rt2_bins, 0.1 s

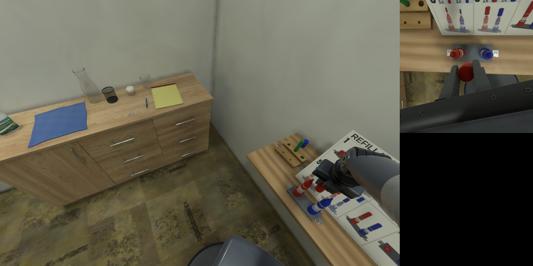R 443 -13 195, 31 -8 -95, -22 -98 1, 24. Base. Camera 4 199 732, 54 38 -75, 58 -81 0

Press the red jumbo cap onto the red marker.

0 133 132 128 129 129 131 254 128 128 128
